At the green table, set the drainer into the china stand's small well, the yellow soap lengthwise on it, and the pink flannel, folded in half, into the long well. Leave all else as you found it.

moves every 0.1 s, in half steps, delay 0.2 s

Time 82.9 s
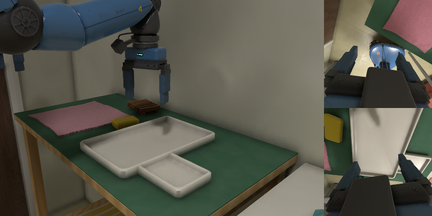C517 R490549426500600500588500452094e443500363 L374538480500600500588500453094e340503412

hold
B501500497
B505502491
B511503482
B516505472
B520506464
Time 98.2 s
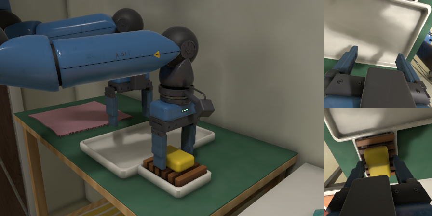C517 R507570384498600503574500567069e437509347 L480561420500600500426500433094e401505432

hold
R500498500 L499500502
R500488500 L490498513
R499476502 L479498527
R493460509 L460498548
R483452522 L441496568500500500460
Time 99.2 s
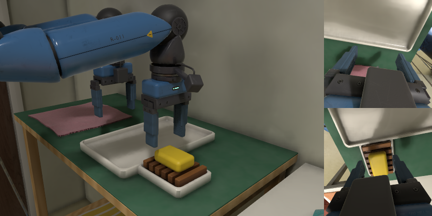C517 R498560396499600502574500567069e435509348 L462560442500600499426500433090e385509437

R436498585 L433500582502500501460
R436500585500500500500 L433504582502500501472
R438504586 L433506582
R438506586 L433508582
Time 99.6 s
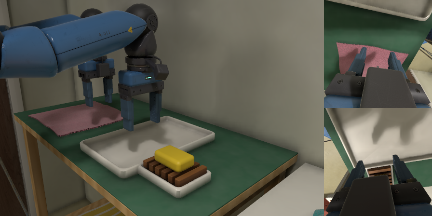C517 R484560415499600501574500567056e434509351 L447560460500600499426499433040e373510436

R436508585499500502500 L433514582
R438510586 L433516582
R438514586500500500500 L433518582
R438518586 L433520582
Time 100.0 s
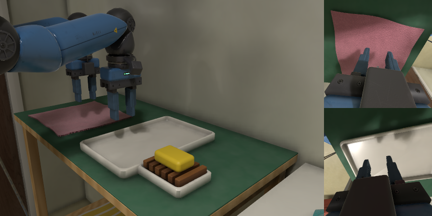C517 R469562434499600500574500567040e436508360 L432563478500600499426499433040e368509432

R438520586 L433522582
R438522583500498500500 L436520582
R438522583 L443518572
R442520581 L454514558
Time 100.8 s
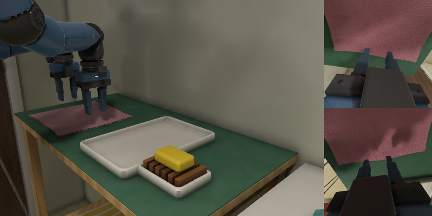C517 R446570465500600499574501568040e434498387 L412570503500600499426499433040e372510433

hold
R500498500
hold
hold
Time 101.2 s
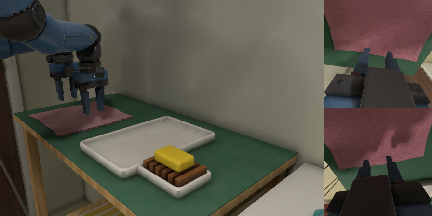C517 R445570466501600500574500568040e433497388 L412569502500600500426500433040e372510434

hold
hold
R501500498
R503500500
hold
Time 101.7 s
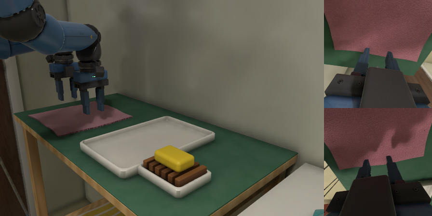C517 R445570466501600500574500568040e433497388 L412570503500600500426500433040e372510434

hold
hold
R500510497 L498510499500498500500
R501522496499500502500 L500524497
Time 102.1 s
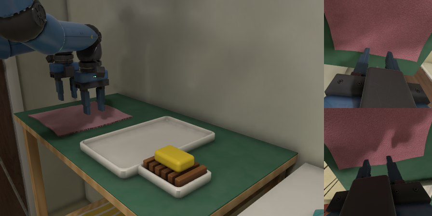C517 R445570466501600500574500568040e434497388 L412570503500600500426500433040e372510434

R501534496 L501538496
R500542497502502501500 L500544497501500498500
R500534497 L498536499
R501518498500500500460 L500522500500500500460
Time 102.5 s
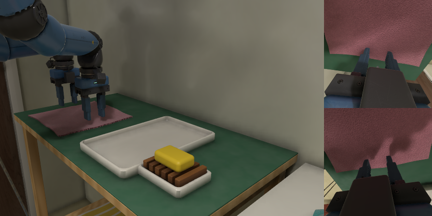C517 R446577465500600500574501567040e434497389 L412577502500600500426500432040e372510433

R500508500 L500510500
R500506500 L500504500
hold
hold
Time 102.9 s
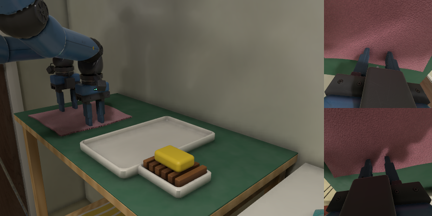C517 R446580465500600500574500567018e434496390 L412580502500600500426500432040e372510434

hold
hold
L500504500
hold
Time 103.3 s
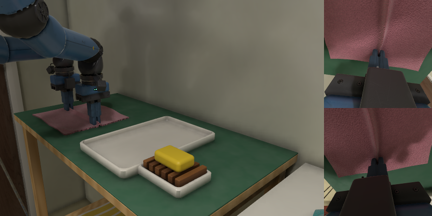C517 R446580465500600500574500567004e434496390 L412580502500600500426500432004e372510434

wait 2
R501496498 L500496500
R500484497 L500484500
R500466500 L500466500
R500452500 L498450499
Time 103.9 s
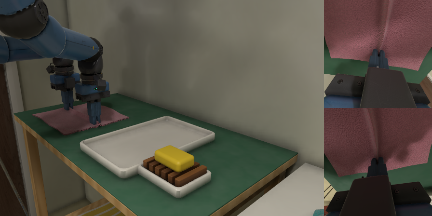C517 R446577465500600500574501567004e434497389 L412578502500600500426500432004e372510433

R500454497 L498454499
R500466497 L500466497
R500482500 L500480500
R502494501
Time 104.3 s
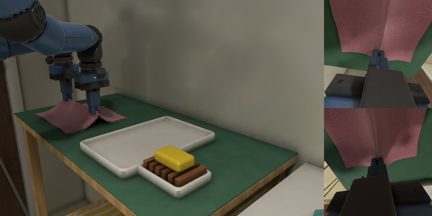C517 R446568465500600500574500567004e434498387 L412569502500600500426500432004e371510433

hold
hold
hold
hold
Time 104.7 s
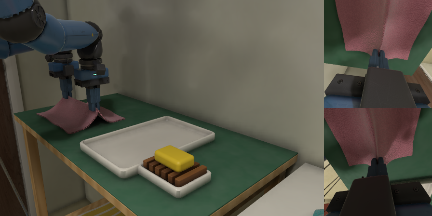C517 R446568465500600499574501567004e434498387 L412568502500600500426500432004e372510433

R501486493502502501500 L507486498500502500500
R503470487502508501500 L514470495500506500500
R504450478502514501500 L526448493498514499500
R509432469503518502500 L537430488497520498500
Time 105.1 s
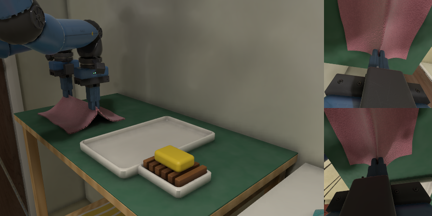C517 R446565464499600500576500565004e434499384 L413565502500600500425500434004e372510433

R512430459504524501500 L546430483497524498500
R515438451504528501500 L556438478497528498500
R520452445504532501500 L566452471497532495500
R523466442504534498500 L576466465498534493500
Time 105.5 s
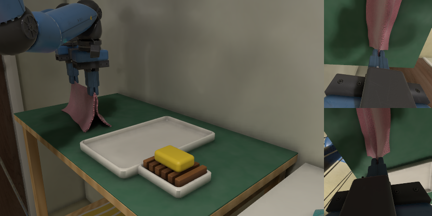C517 R449549454498600505587499548004e434503375 L425549497502600498413501451004e375510438

R526478437505536497500 L582478460498536493500
R528486435507538495500 L586486455498536493500
R526488437505538494500 L588488452498538493500
R525488438504536495500 L589488451499538492500
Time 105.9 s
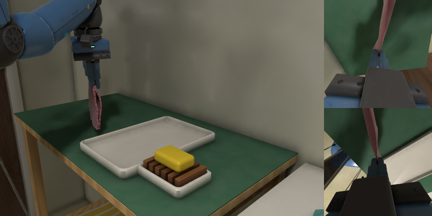C517 R455544440503599510597495522004e432508362 L444545488506600496403505476004e380509442

R527490440502536494500 L591488449497538490500
R527490443503538492500 L590490446496538492500
R527492445503536492500 L590492443496536492500
R528496448501534493500 L591496442496536492500
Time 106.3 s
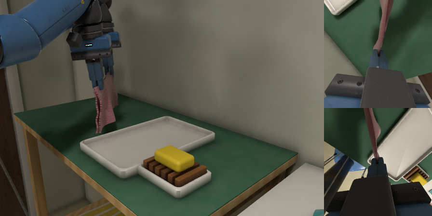C517 R460542428510599511600490498004e430509350 L461542478509599492400509502004e390508445

R529502449501534493500 L590500441498534493500
R531504451501534493500 L588504439498534493500
R531506451499534492500 L586506435496534492500
R531506453498534493500 L587508434496532492500
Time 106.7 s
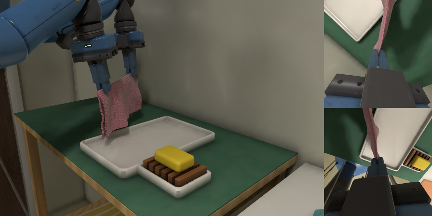C517 R467542417517598508595486472004e427510342 L481542465511599487405514528004e402504446

R532506456498534493500 L586508435496532492500
R533508457498532493500 L585506434495534493500
R535506459498532493500 L584506431495534493500
R534506460495532493500 L583506430495532493500
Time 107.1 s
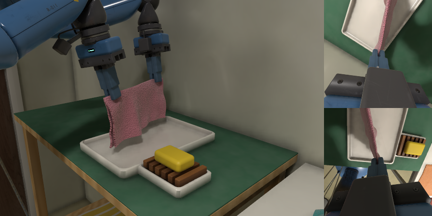C517 R475544407524597502584481449004e425510338 L500544450511598481416519550004e417498445

R531506463495530493500 L577506434495530493500
R530506468497528495500 L570506440497528495500
R521504476498520496500 L549504457498520496500
R511500486500512497500 L528500477498512496500
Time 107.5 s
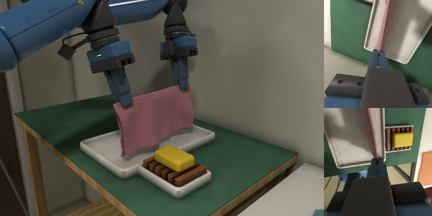C517 R482545399527596494569476432004e424510338 L517545435509596475430524568004e433488442

R504500495498506499500 L513500493
hold
R497498500
hold
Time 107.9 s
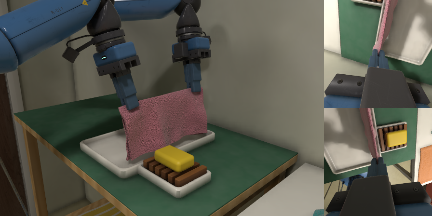C517 R484545397528596491565474429004e424510338 L521545431509596474434526571004e437484441

hold
hold
R495506503 L497508508500500497500
R488514509498500499500 L492516514
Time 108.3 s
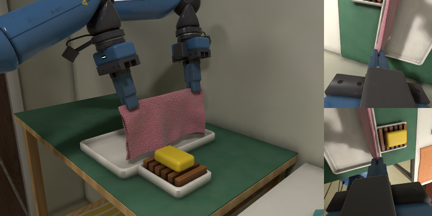C517 R484545397528596491565474429004e424510338 L521545431509596474434526571004e437484441

R481526518495500496500 L483526522495500496500
R475538526494500495500 L477536530495500493500
R470542532492500494500 L472544536493498492500
R466544537491500493500 L469546539492498491500
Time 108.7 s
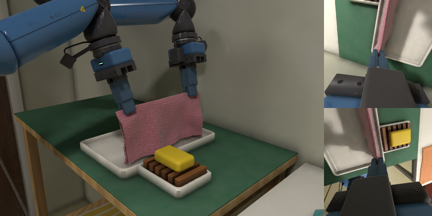C517 R480552401531594488564470429004e425510338 L517552436512595471436530570004e432488443

R465546539492500491500 L468546541490500490500
R463546537492500491500 L466546540490500490500
R464544536491498493500 L469544537492500491500
R467542533492498494500 L470542535493500492500
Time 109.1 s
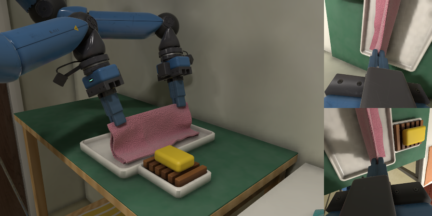C517 R473562410538591481561460432004e427510343 L510562444518591464438539568004e423494447

R470540532494500495500 L473540532493500492500
R472538529494500495500 L477536530495500493500
R475532526494500498500 L479532527495500496500
R478528521496500499500 L481528521495500496500
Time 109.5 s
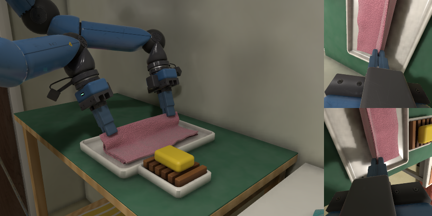C517 R468570416542588477560455434004e428509351 L505570450522589460440545566004e418497450

R485518513 L489518514
R491508505500500500518 L495508506500500497518
L499500502
R497498500 L500496500
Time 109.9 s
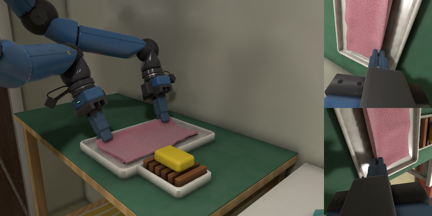C517 R465574419542587476559453434004e429509355 L502575453524588458441547565004e417497452

L502496501
R498498503
hold
hold
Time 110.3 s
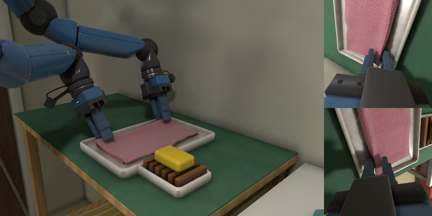C517 R464574419542587476559453434022e429509355 L502574453524588458441547565022e416497452

hold
L498498499
hold
hold
hold
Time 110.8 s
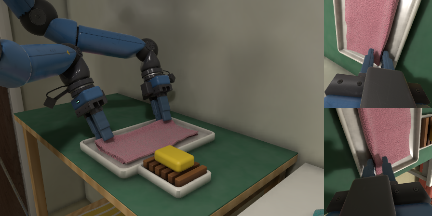C517 R464574419542587476559453434022e429509355 L502574453524588458441547565022e416498452

hold
R495490503502500501500 L496492505502500501500
R490480510503500502540 L491480511505498504540
R485460516508500506540 L484460518505498507540
R482440524511500509540 L478440521505500507540
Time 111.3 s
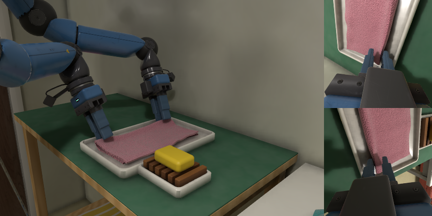C517 R463571420541589478560456433022e428509355 L500571455523589460439545566022e415498451

R483422525514500511540 L482420519503502502540
R487412520517500511540 L486410515498502499540
R490418515515500510540 L490416510496500499540
R496434512511500506500 L492432507496500499535
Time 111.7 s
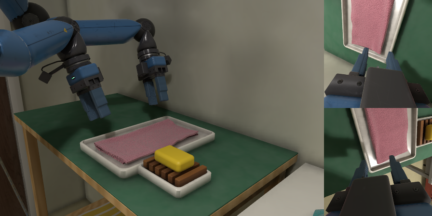C517 R459553425533594489563469429062e428509354 L497553459522590461439544566063e410500451

R499462507506500502500 L498460503
R499486504 L500484500
R499496502502500501500
hold
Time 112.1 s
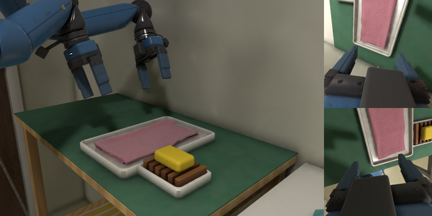C517 R459546427531595493564473428093e429509354 L496545460522589460439545566094e410501452

hold
hold
hold
hold
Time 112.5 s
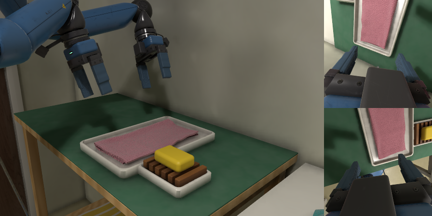C517 R459546427531595493564474428093e429509354 L496545459522589460439545566094e410501452

hold
hold
hold
hold
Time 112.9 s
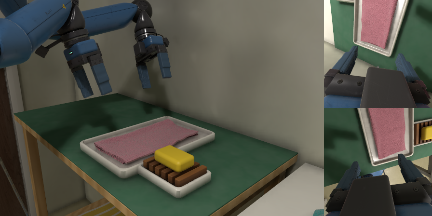C517 R459546427531595493564474428093e429509354 L496545460522589460439545566094e410501452

hold
hold
hold
hold
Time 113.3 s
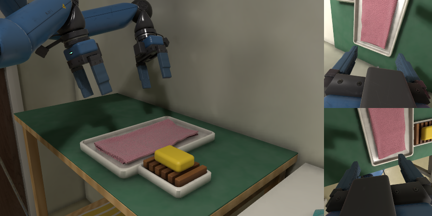C517 R459546427531595493564474428093e429509354 L496545459522589460439545566094e410501452

done
